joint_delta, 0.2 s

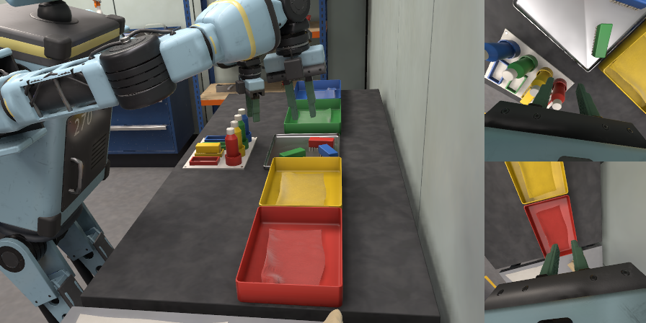R joints 117 17 -85 65 -90 97 -40, 605 -116 319, 13 -1 -99, 99 -4 13, 24. L joints 80 66 -63 109 81 -96 64, 436 376 155, -1 1 -100, 42 -91 -1, 44. Torso joints 477. Base. Camera 632 -1043 618, -16 91 -39, 99 13 -8

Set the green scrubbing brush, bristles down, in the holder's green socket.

L510422494408464491538500 B500500500
